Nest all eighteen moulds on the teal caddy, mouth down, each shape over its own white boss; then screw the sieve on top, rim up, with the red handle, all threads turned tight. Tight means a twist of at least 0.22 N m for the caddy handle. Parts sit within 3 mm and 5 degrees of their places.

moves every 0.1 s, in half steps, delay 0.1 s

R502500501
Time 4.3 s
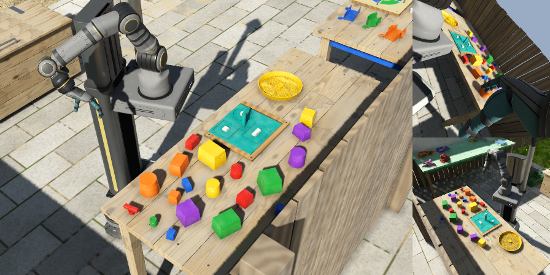C544 R387777571500600500597500474081t513490603i518589604m503590605e424708614

R502494501
R503480499e500482500
R503460499e500464500
R503446499e500448500
R502442501e500442500
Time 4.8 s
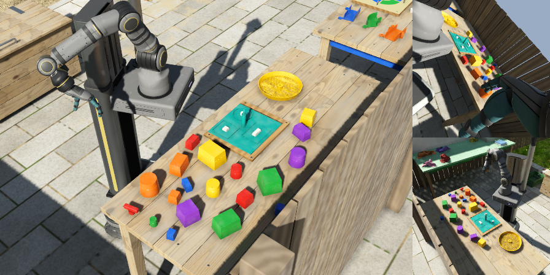C544 R387775571500600500597500474081t513490603i518589604m503590605e424706614

R502448501e499444497
R502466501
hold
hold
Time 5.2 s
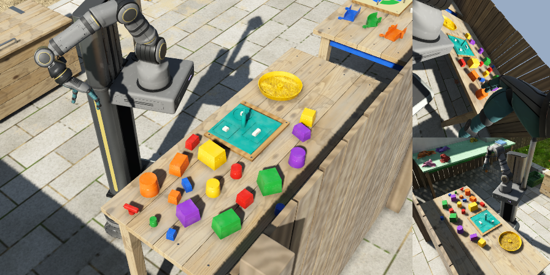C544 R387767571500600500597500474081t513490603i518589604m503590605e424697614

R503496499
hold
hold
hold
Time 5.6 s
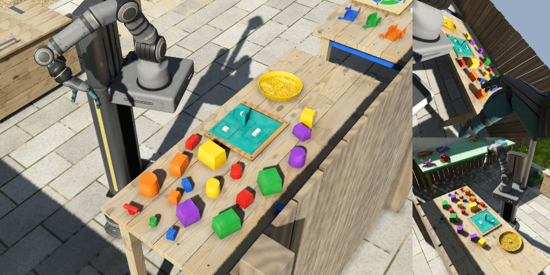C544 R387766571500600500597500474081t513490603i518589604m503590605e424696614

B501499497
B504493487
B509485472
B514476456
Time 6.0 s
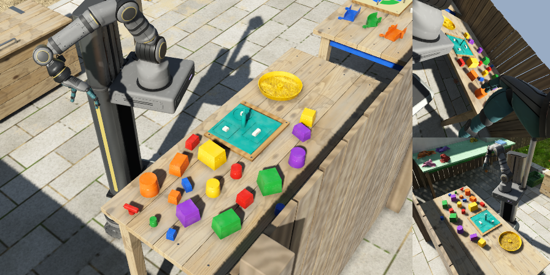C544 R386766570500600500596500472081t513490603i518589604m503590605e424696613

B518469444
B521464435
B522462431
B521462432
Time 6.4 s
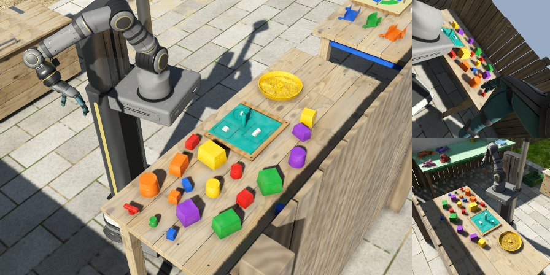C544 R377766562500600500590500456081t513490603i518589604m503590605e423696600

B519465438
B516471448
B512479461
B507488477
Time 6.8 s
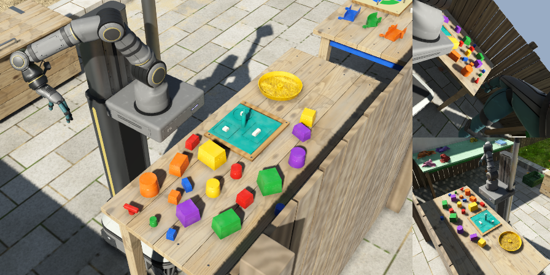C544 R367766556500600500580500441081t513490603i518589604m503590605e418697584

hold
hold
hold
hold
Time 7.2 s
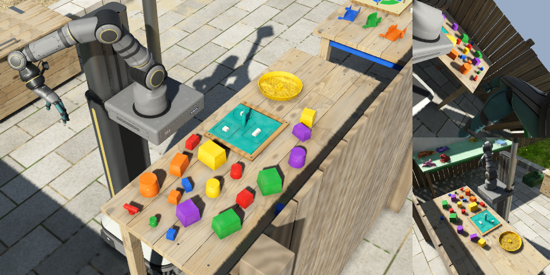C544 R365766556500600500579500439081t513490603i518589604m503590605e416697581

hold
R525512480500504500500
R547526462500510500500
R575542441500516500500
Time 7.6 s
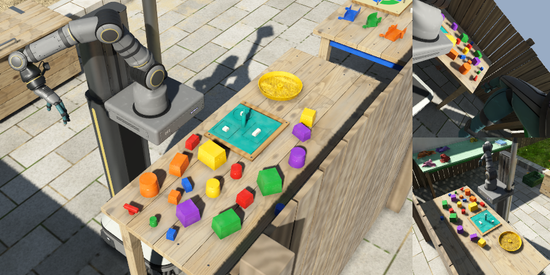C544 R367767554500600500578500438081t513490603i518589604m503590605e417696581

R591552430500520500500t500502501i500498501m500497500
R601558422500522500500t500508501i500492501m500492500
R606562420500522500500t500511501i500489501m500488500
R608562416500522500500t500512500i500488500m500488500
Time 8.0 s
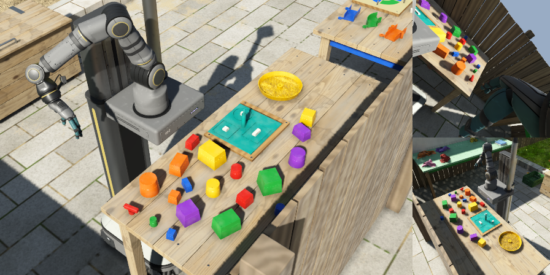C544 R380775543500600500571500430077t513495604i518583606m503584605e424693583

R608562416500524500500t500512500i500489500m500488500
R608562416500524500500t500512500i500489500m500488500
R607564418500524500500t500513500i500488500m500488500
R607564418500522500500t500505500i500498500m500499500
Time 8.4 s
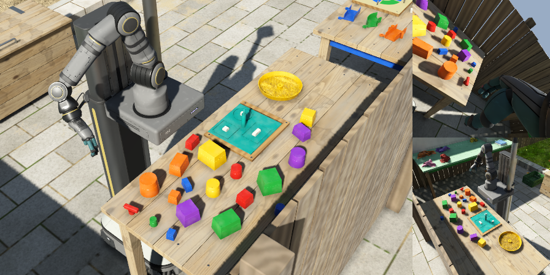C544 R397785530500600500562500421048t513509605i518569606m503569605e429692585

R607564418500522500500t501518497i500491499m500495499
R607564418500522500500t500502500i500496500m500496500
R607564418500524500500t500505499i500494499m500496499
R607564418500524500500t501516496i500486497m500491499
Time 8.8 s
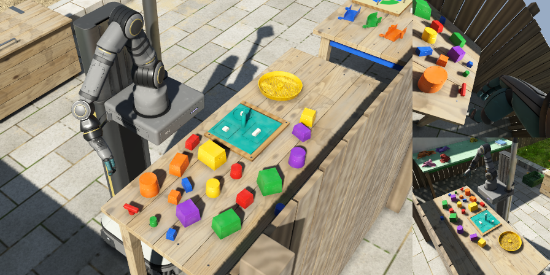C544 R414796517500600501552500414030t513520604i518561605m503563605e432692581

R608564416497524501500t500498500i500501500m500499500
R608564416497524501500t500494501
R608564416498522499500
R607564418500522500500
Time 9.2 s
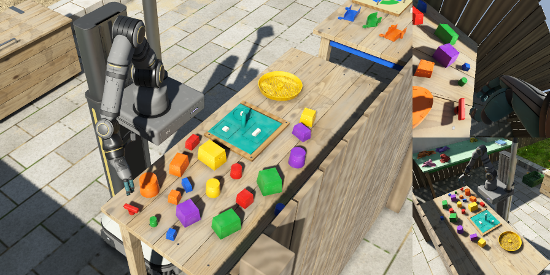C544 R430806504500600500540500408028t513520604i518560605m503561605e435696571

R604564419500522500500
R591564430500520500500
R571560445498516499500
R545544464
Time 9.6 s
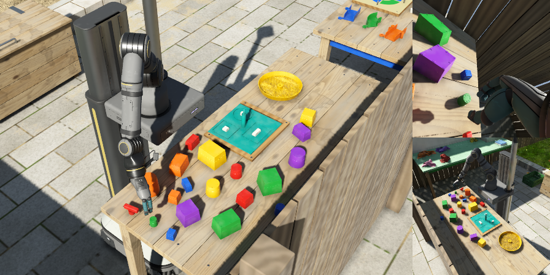C544 R446816492500600501529501404032t513517604i518562605m503562605e440702560

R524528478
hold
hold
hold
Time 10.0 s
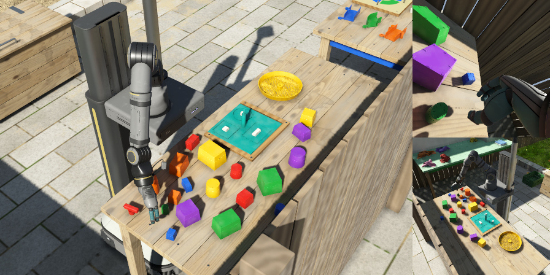C544 R450821489500600500526500404032t513517604i518562605m503562605e446707554

R500500500
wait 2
R517496526
R535492555
R550490576e558474543
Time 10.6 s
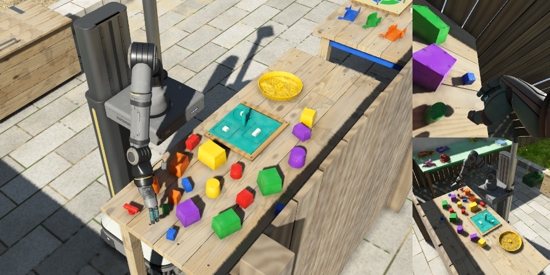C544 R451821489500600500526500403032t513517604i518562605m503562605e447707554

R549492578e565476547
R537496557e554486535
R520502531e538496520
hold
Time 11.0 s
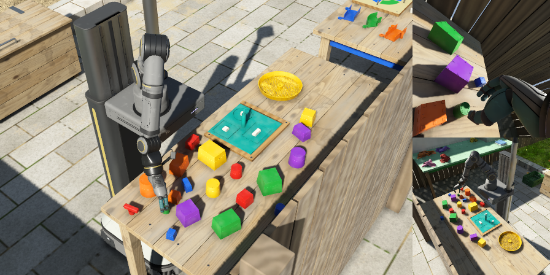C544 R458820501500600500526500404032t513517604i518562605m503562605e456704561

R503504503502500501500
hold
R500500500
hold
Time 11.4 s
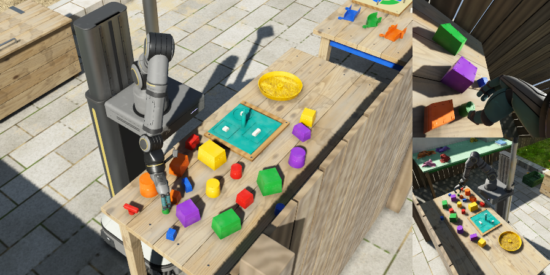C544 R459820502500600500526500403032t513517604i518562605m503562605e458704562

hold
R500506500
R500514500e519512491
R500526500e530522484
R500534500t500503500i500498500m500498500
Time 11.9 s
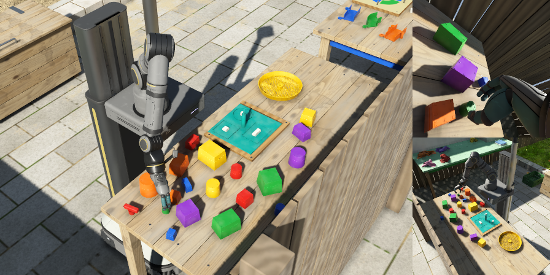C544 R459821503500600500526500403032t513517604i518562605m503562605e459704561

R501538498t500505500i500496500m500496500
R500534500i500495500m500496500
R500524500t500504500i500496500m500496500
R500514500t500503500i500496500m500496500
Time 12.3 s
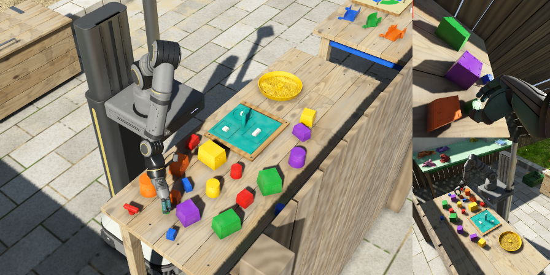C544 R459826502500600500526500404025t513521604i518558605m503559605e464709558

Rt500503500i500496500m500496500
Rt500499500i500499500m500501500
Rt500504499i500498499m500500499
Rt500509497i500496498m500498499
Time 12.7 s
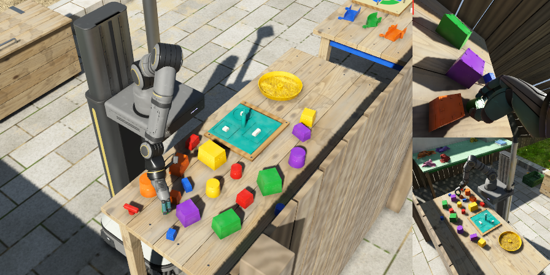C544 R459828503500600500526500404021t513522605i518555605m503556605e465710557

Rt500509498i500496499
Rt500506499m500498500e525508506
Rt501506499e548518513
Re569530519
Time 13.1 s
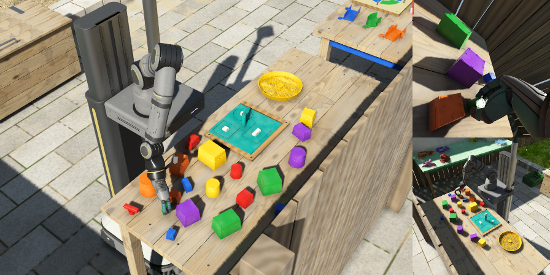C544 R459828503500600500526500403020t513523604i518555605m503556605e465711557

Rt501508498i499495499m500497499e579538522
Rt501509498i499494499m500496499e584546526
Rt501510498e587554531
Rt501511497i500493498e584566532
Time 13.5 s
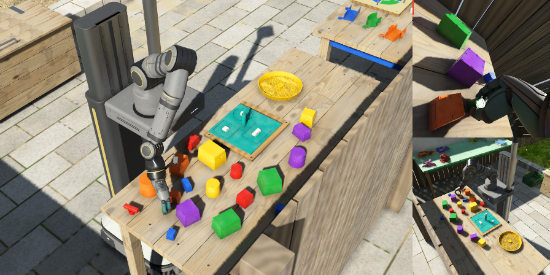C544 R459828503500600500526500404020t513523604i517555605m503556605e476716560

Re583576536
Re583586542
Re578598545
R501492498e567596546
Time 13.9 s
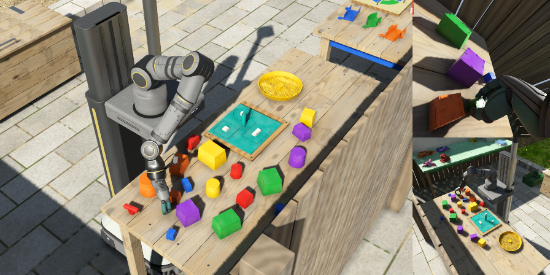C544 R459828503500600501526501403019t513524604i518555605m503556605e490727565

R501466498e547550546
R503432499t501509498i499494499
R508398502t501507499i499495499
R520378508498500499500
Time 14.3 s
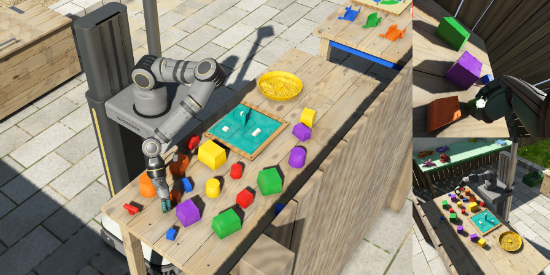C544 R459824502500600500526500404019t513524604i518555605m503556605e498736572

R547380517496498499500t500508498
R575396527494496498500t500510497i500494498
R604428536492494498500t500511497i500493498
R622458544490492497500t501511497e501478626
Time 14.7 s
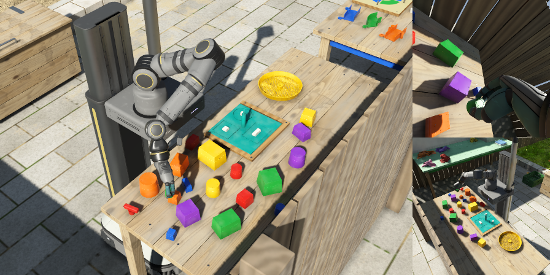C544 R465806504500600498527498404019t513523604i517555605m503556605e497724585

R633480549491490495500t501509498i500494499e500494621
R636490554491490495500t501508498i500495499e494500615
R636494561491488495500t501509498i500494498e485498609
R634496567491488495500t501511497
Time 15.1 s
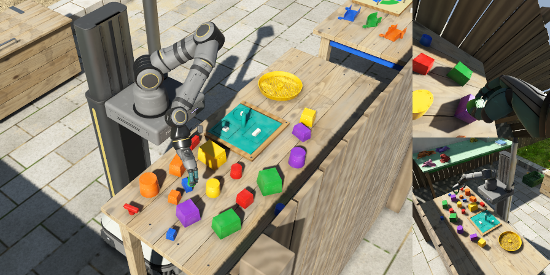C544 R485800512502600494532493405019t513523604i518555606m503556605e497721604

R630496575491486495500i499493498m501496499
R623496582493486496500
R617496588494484498500
R610496597494482498500m500496498
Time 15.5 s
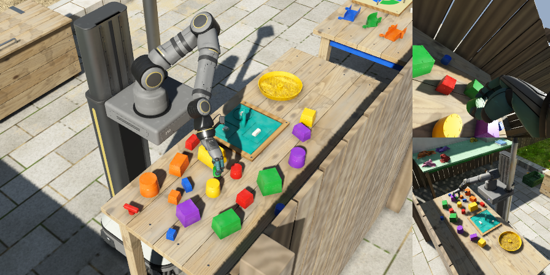C544 R506799523505599489538488408019t513524604i518555605m504556605e493720620

R604496605496480499500
R595496613496478499500t500510497i500494498
R584496620498478499500t501511497i500493498e430446522
R574496625500476500500e422424489
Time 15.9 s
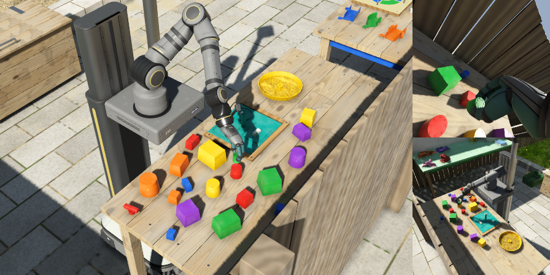C544 R523799539507599487547485413019t513523604i517555605m503556605e484716631

R562496632501476503500t501510497i500494498e418402441
R552494637503474503500t501511497e422406421
R542490641503474503500e432426429
R533490644503474503500t500510497
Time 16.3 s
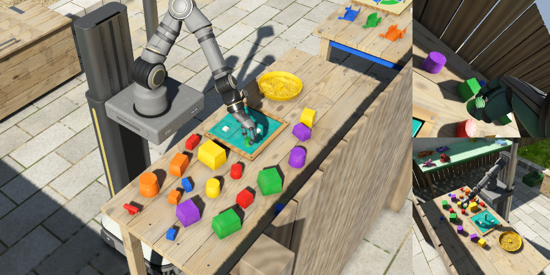C544 R533799560507599488558486420019t513523604i518555605m503556605e472703626

R520492646505474504500t501511497i499493498
R509494647506474506500
R500494644506474506500
R491496644508474507500
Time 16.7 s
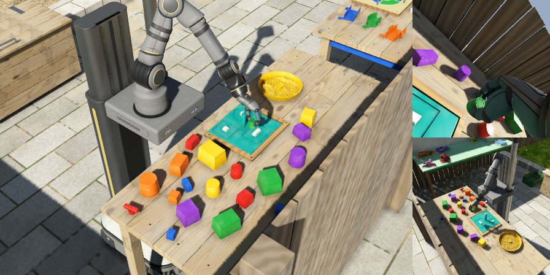C544 R538798583507599491569489428019t513523604i518555605m503556605e464696619

R485496644508474507500t500507498i500496499m500497499
R481500645508474509500
R477512642508474509500e485502521
R478534633508476507500t500508498
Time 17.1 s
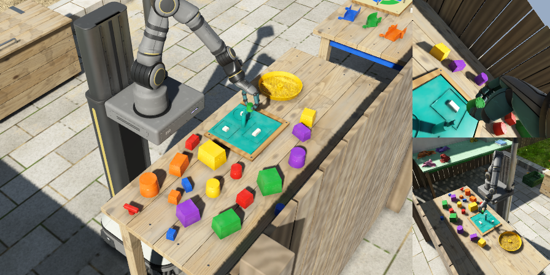C544 R536797607504600495579494439019t513523604i518555605m503556605e459694618

R479568609508480507500t501510498i500495499
R485596581507484504500t501511497i500494498m500496499
R489606549i500493498e528566601
R495598524e521570594
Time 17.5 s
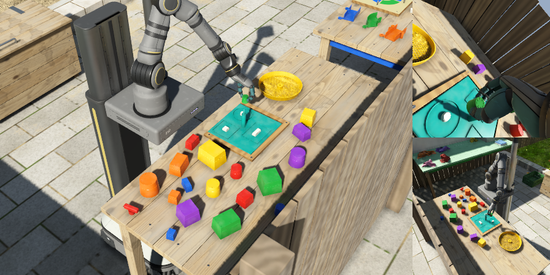C544 R533806626501600499585499448019t513524604i518555605m503556605e460698627

R498568508e512554569
R498538499e507532540
Re501514517
hold
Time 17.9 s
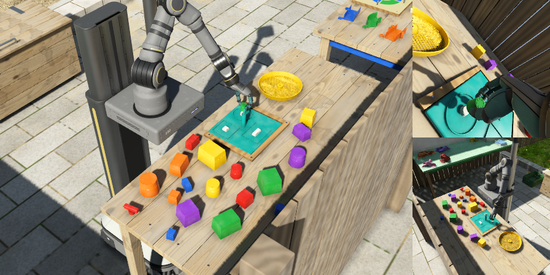C544 R532818629500600500587500450019t513524604i518555605m503556605e463707639

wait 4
R501498496
hold
hold
R501498496
hold
hold
hold
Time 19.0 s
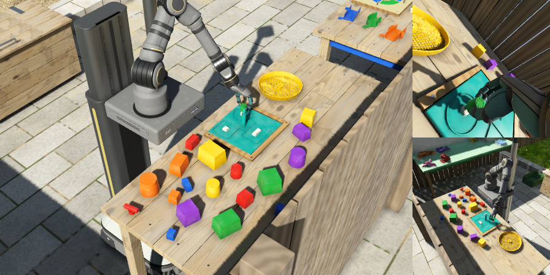C544 R532819629500600500587500450019t513524604i518555605m503556605e463708639

R496506499
R496514499501500503500
R496522499
R498526499
R498528499
